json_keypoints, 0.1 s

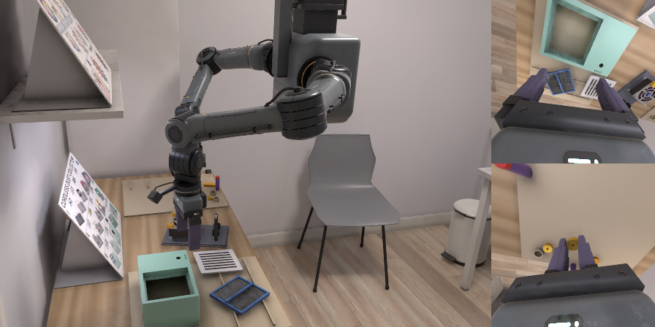R 343 -309 889, 0 0 -100, 46 -89 0, 22. L 455 369 1038, 0 0 -100, 17 -98 0, 94. Base. Camera 582 1425 1653, -24 -90 -36, -97 24 2
{"right": {"points": [343.1, -308.7, 1009.2, 333.6, -290.4, 889.1, 352.8, -327.5, 889.2]}, "left": {"points": [454.8, 369.3, 1158.5, 465.1, 313.2, 1038.5, 445.5, 425.5, 1038.4]}, "base": [0.0, 0.0, 0.000]}

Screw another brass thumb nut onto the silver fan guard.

{"right": {"points": [346.9, -266.7, 1015.2, 341.1, -258.9, 895.1, 353.0, -275.0, 895.2]}, "left": {"points": [454.7, 369.6, 1158.4, 465.0, 313.4, 1038.5, 445.3, 425.7, 1038.4]}, "base": [-0.1, 0.2, 0.000]}
